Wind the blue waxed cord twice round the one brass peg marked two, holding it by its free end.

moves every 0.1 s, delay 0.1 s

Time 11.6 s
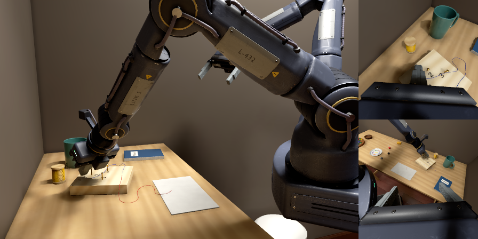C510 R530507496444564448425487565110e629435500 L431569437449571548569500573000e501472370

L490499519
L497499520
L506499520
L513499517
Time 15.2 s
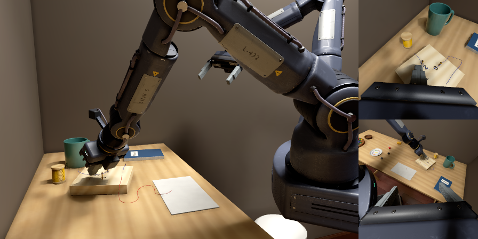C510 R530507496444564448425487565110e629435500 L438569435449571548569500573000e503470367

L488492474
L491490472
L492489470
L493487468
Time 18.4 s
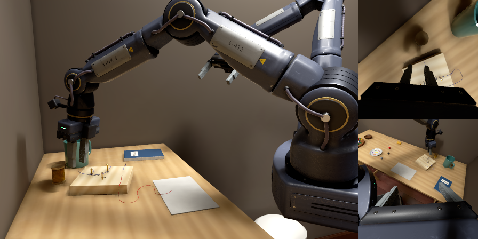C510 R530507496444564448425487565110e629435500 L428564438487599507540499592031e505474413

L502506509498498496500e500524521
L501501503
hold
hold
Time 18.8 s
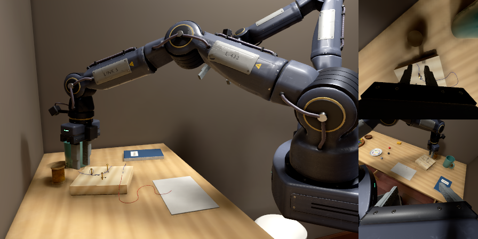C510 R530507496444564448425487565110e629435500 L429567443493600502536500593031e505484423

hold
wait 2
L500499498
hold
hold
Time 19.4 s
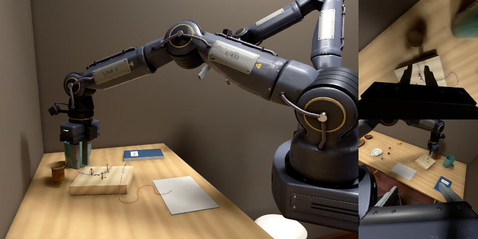C510 R530507496444564448425487565110e629435500 L429567442493600502536500593031e505484423

hold
L501505499500500500497
L502511499500500500495
L502514499
L502512499
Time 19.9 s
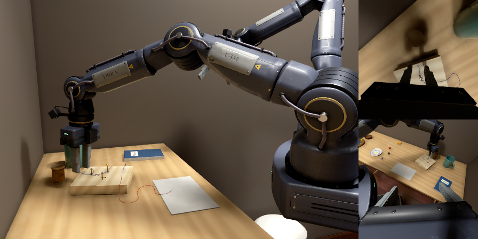C510 R530507496444564448425487565110e629435500 L429570442493600502536500593026e505485423

L502508499
hold
hold
L500499499500500500474
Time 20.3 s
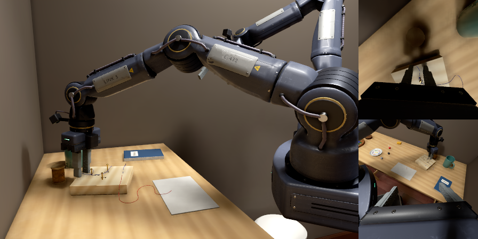C510 R530507496444564448425487565110e629435500 L429573442493600502536500593026e505487424

hold
L501499499
hold
L500499500
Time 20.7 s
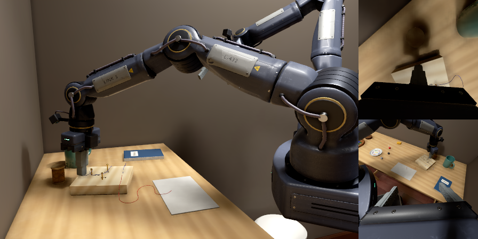C510 R530507496444564448425487565110e629435500 L429573442493600502536500593000e505487424

L498497501502502503500
L496496503503504507500
L495494505505507510500
L494493507506508512500
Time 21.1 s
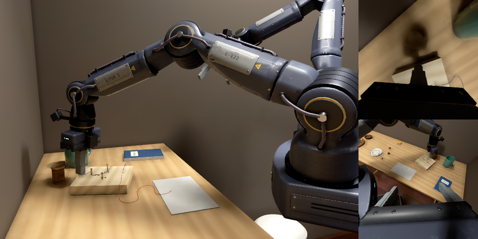C510 R530507496444564448425487565110e629435500 L428572443487599506540500592000e505484424

L494493508507509513500
L496493509507509514500
L498493509508509514500
L500493509509509513500
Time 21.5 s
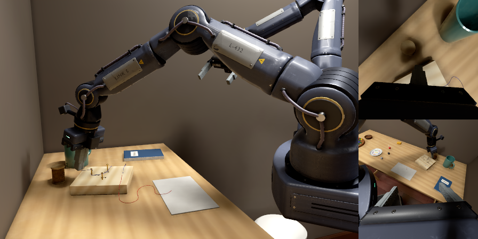C510 R530507496444564448425487565110e629435500 L425570447470594518551500586000e508476421

L501495508509508513500
L503495510509508512500
L505495510509508512500
L505495509509508511500
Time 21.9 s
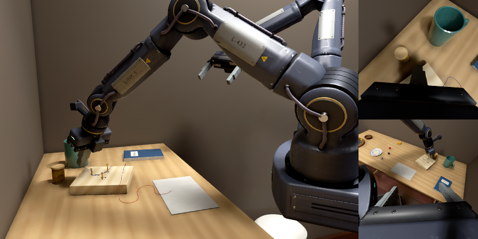C510 R530507496444564448425487565110e629435500 L426568451457584534562499579000e508469412

L504496506507506509500
L503496504505505506500
L502497503503503503500
hold
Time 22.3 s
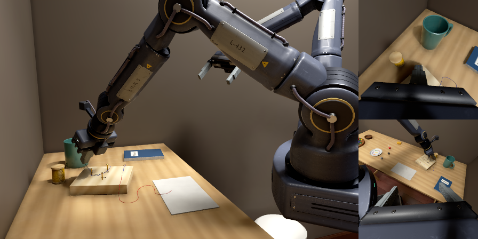C510 R530507496444564448425487565110e629435500 L427566454451575545568500573000e504468397

L501499500
hold
L503499500501500500500
L511497503503500502500
L521495506504500504500
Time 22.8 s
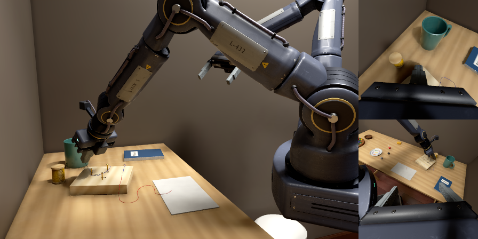C510 R530507496444564448425487565110e629435500 L428566454451574546568500573000e503468395

L527494504503501504500
L529495500501503502500
L529497494500504500500
L528498488500504499500
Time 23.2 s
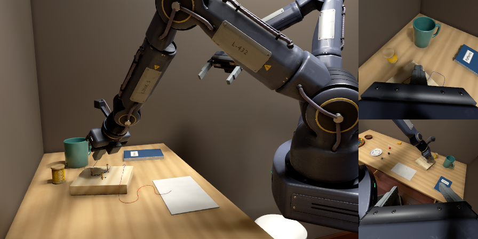C510 R530507496444564448425487565110e629435500 L437564455449570549569500572000e503467385

L523499482
L519499477
L513499474
L507499472
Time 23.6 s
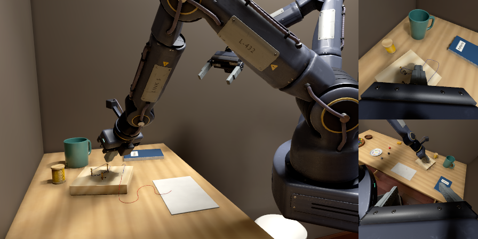C510 R530507496444564448425487565110e629435500 L447564448451571551572500570000e505465374

L500500470500498500500
L495499470500496500500
L489499472500496500500
L485498475
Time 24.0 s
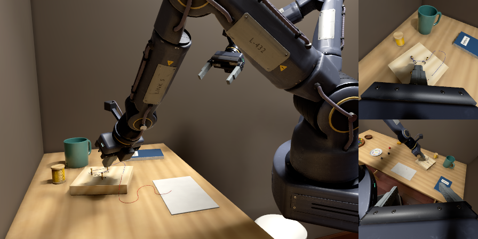C510 R530507496444564448425487565110e629435500 L448564436449571550570500572000e508465364

L481498478500499500500
L479497479501498501500
L479497481502495502500
L480496482502492503500
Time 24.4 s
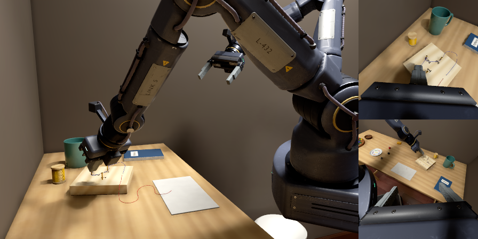C510 R530507496444564448425487565110e629435500 L440563427448570548568500574000e508466358

L481495483501493502500
L484495485
L490496490
hold
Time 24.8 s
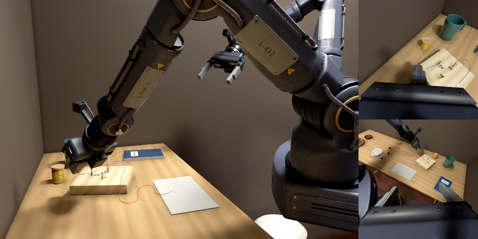C510 R530507496444564448425487565110e629435500 L432562420442568545562500579000e508468356

hold
L501499500
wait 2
L501499501
hold
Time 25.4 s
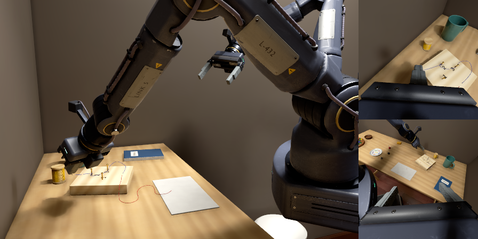C510 R530507496444564448425487565110e629435500 L431562419442568545561500579000e508468356

L501499501
hold
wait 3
L500496489501498501500
L498492479501496501500
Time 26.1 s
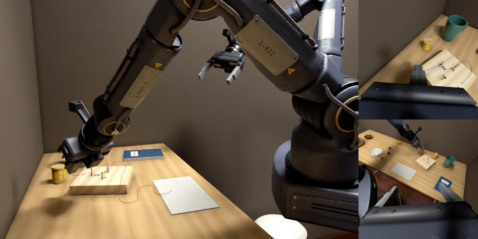C510 R530507496444564448425487565110e629435500 L431562419442568545561500579000e508468356

L497490472500495501500
L496489472500495501500
L496489470501495501500
L496489470501494501500
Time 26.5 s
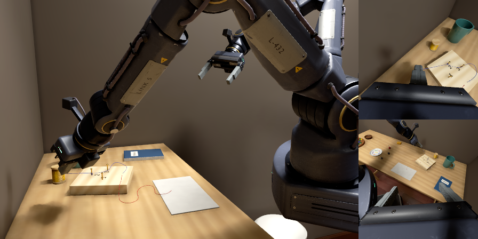C510 R530507496444564448425487565110e629435500 L429558409439567542556500583000e512466350

L496489470500494501500
L497490471500494501500
L496489470501494502500
L497490471501495501500
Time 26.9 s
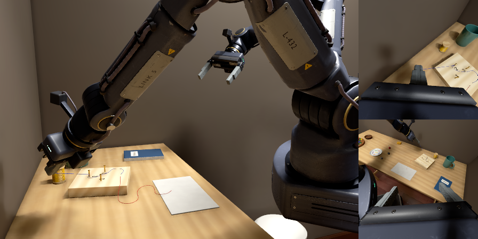C510 R530507496444564448425487565110e629435500 L427554396435566537549500587000e517464345

L497491471500495501500
L497495473500494501500
L498510479
L499525487
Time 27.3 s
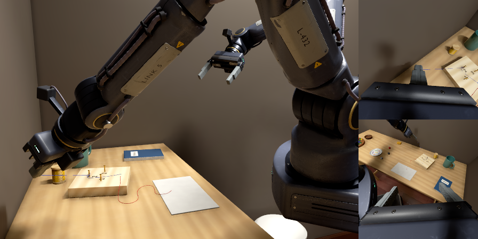C510 R530507496444564448425487565110e629435500 L426551384431565532542500591000e521463341

L500535493
L500537496
L501535497500500501500
L501532498
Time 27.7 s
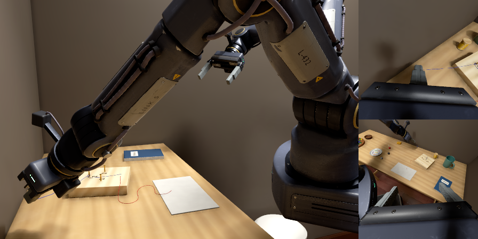C510 R530507496444564448425487565110e629435500 L425564380430565531541500591000e518475333

L501527499e493526491
L501521501
L501511501
hold
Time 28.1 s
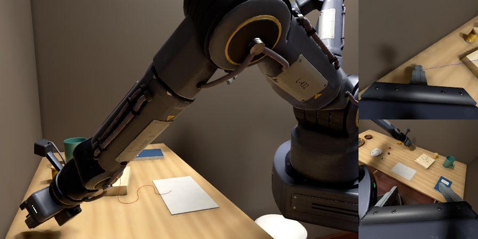C510 R530507496444564448425487565110e629435500 L425576380430564531541500591000e515486329

L501499500
hold
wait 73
L501499497
L500499495
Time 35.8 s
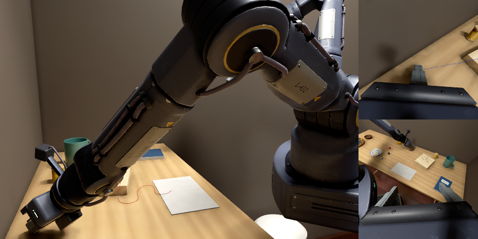C510 R530507496444564448425487565110e629435500 L425577380430564531541500591000e514487329

L500499494
L500500495
hold
L501499499
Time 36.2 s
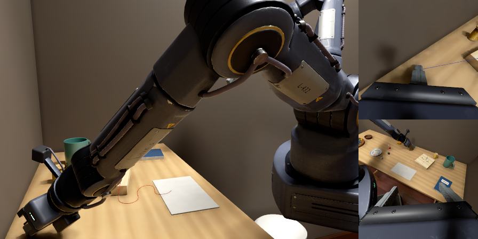C510 R530507496444564448425487565110e629435500 L424577378430564531541500591000e515488327

hold
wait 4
L501499500500500500525
hold
hold
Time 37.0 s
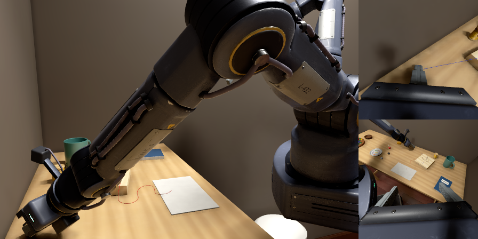C510 R530507496444564448425487565110e629435500 L424577377430564531541500591000e515488327

hold
hold
hold
L501497500500500500507
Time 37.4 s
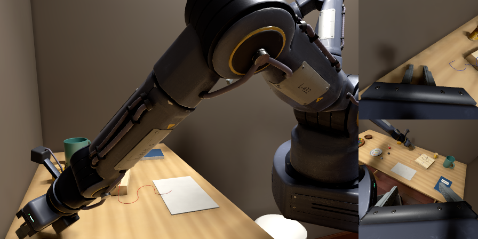C510 R530507496444564448425487565110e629435500 L424577377430564531541500591025e515488327

L503487499
L505475498500500500508
L507466497
L511463499500501500506
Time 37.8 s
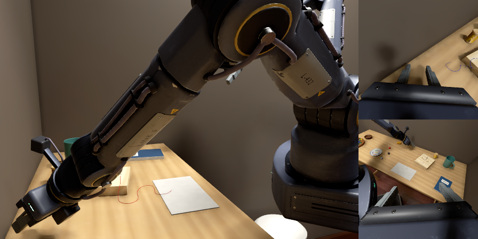C510 R530507496444564448425487565110e629435500 L425571377430564531541500591040e517483328

L517461503500504500500
L524459508500507500506
L528458511500509500500
L530460512500510500505
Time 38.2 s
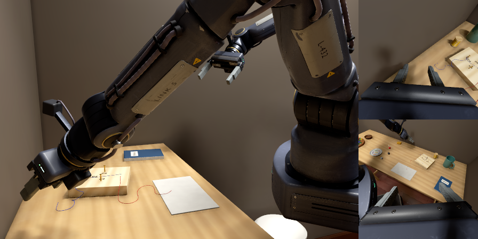C510 R530507496444564448425487565110e629435500 L433554378432564536547500588052e526469330

L530461512500510500500
L528463512500509500503
L523470510500508500500
L516479507501506500500
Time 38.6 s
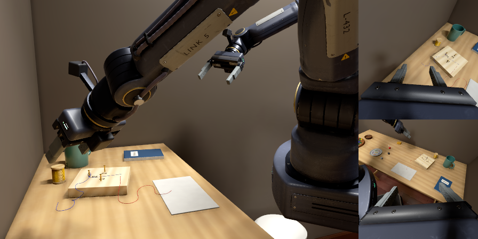C510 R530507496444564448425487565110e629435500 L445539383438564544558501581060e539456333

L509489504
L504495501500501500500
L501499500
hold
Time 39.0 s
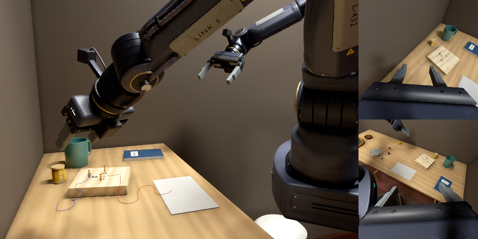C510 R530507496444564448425487565110e628435500 L448535385440564547561500579060e544452334

hold
hold
hold
hold
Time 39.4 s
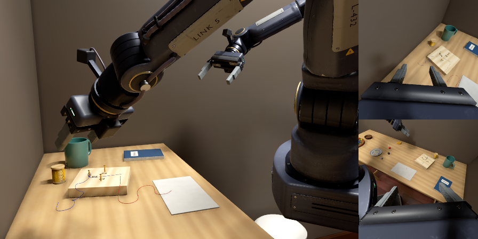C510 R530507496444564448425487565110e628435500 L448535385440564547561500579060e543452334

hold
hold
hold
hold
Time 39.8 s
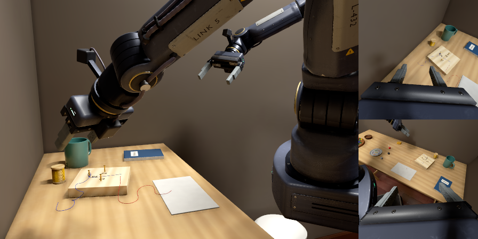C510 R530507496444564448425487565110e629435500 L448535385440564547561500579060e543452334

done
